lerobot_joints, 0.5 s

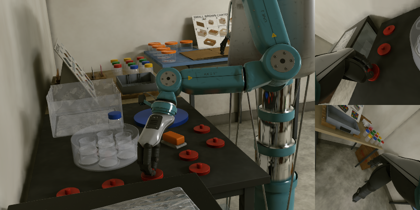R joints -22 44 23 112 49 -59 0, 356 -466 942, 0 0 -100, 100 0 0, 96, tips 15 -12 123, 21 106 124, 4 106 125. L joints -28 12 38 108 -9 -77 74, 140 577 838, 0 0 -100, 17 -99 0, 7, tips 16 -37 122, 24 -60 124, 7 -60 124. Torso joints 424. Base. Camera -342 1220 1262, 55 -78 -31, -83 -56 -6
{"right_j1.pos": -22.4, "right_j2.pos": 44.3, "right_j3.pos": 23.2, "right_j4.pos": 112.0, "right_j5.pos": 48.8, "right_j6.pos": -59.2, "right_j7.pos": 0.0, "right_grip.pos": 100, "right_thumb_x.pos": 15.0, "right_thumb_y.pos": -12.0, "right_thumb_z.pos": 123.1, "right_index_x.pos": 21.2, "right_index_y.pos": 105.6, "right_index_z.pos": 124.3, "right_middle_x.pos": 4.0, "right_middle_y.pos": 106.3, "right_middle_z.pos": 125.3, "left_j1.pos": -27.7, "left_j2.pos": 11.8, "left_j3.pos": 37.8, "left_j4.pos": 108.4, "left_j5.pos": -8.6, "left_j6.pos": -77.1, "left_j7.pos": 73.9, "left_grip.pos": 8, "left_thumb_x.pos": 16.0, "left_thumb_y.pos": -37.3, "left_thumb_z.pos": 122.2, "left_index_x.pos": 23.8, "left_index_y.pos": -59.8, "left_index_z.pos": 124.3, "left_middle_x.pos": 6.5, "left_middle_y.pos": -59.8, "left_middle_z.pos": 123.8, "t1.pos": 424.5, "forward.pos": 0.0, "left.pos": 0.0, "turn_left.pos": 0.0}

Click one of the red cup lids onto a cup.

{"right_j1.pos": -22.4, "right_j2.pos": 44.3, "right_j3.pos": 23.2, "right_j4.pos": 112.0, "right_j5.pos": 48.8, "right_j6.pos": -59.2, "right_j7.pos": 0.0, "right_grip.pos": 100, "right_thumb_x.pos": 15.0, "right_thumb_y.pos": -12.0, "right_thumb_z.pos": 123.1, "right_index_x.pos": 21.2, "right_index_y.pos": 105.6, "right_index_z.pos": 124.3, "right_middle_x.pos": 4.0, "right_middle_y.pos": 106.3, "right_middle_z.pos": 125.3, "left_j1.pos": -17.1, "left_j2.pos": 18.7, "left_j3.pos": 32.9, "left_j4.pos": 114.7, "left_j5.pos": -8.8, "left_j6.pos": -94.9, "left_j7.pos": 71.1, "left_grip.pos": 0, "left_thumb_x.pos": 15.9, "left_thumb_y.pos": -41.4, "left_thumb_z.pos": 122.0, "left_index_x.pos": 22.7, "left_index_y.pos": -56.8, "left_index_z.pos": 124.5, "left_middle_x.pos": 6.5, "left_middle_y.pos": -56.8, "left_middle_z.pos": 123.8, "t1.pos": 424.5, "forward.pos": 0.0, "left.pos": 0.0, "turn_left.pos": 0.0}
